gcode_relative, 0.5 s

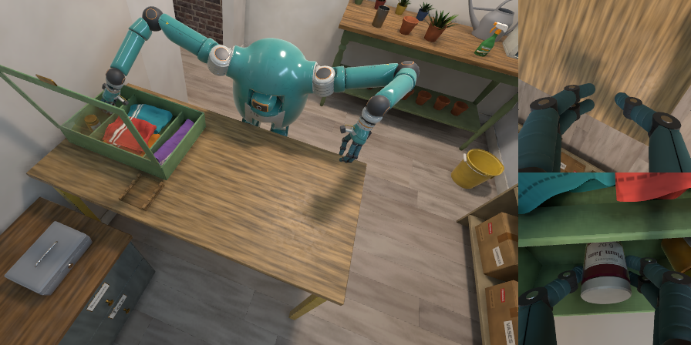R 244 -763 64, -8 -49 -87, 99 -17 1, 48, tips 0 -33 145, 12 33 146, -12 32 146. L 392 363 223, 21 -17 -96, -96 -22 -17, 25, tips 0 22 146, 12 -20 147, -12 -21 146. Base. Camera 1131 89 1021, -58 -4 -81, -20 98 9

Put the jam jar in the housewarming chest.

T1 G91 G1 X0.0 Y-0.6 Z-8.2 A0.0 B0.0 C0.0 S33.3
T2 G91 G1 X0.0 Y0.0 Z0.0 A0.0 B0.0 C0.0 S25.7
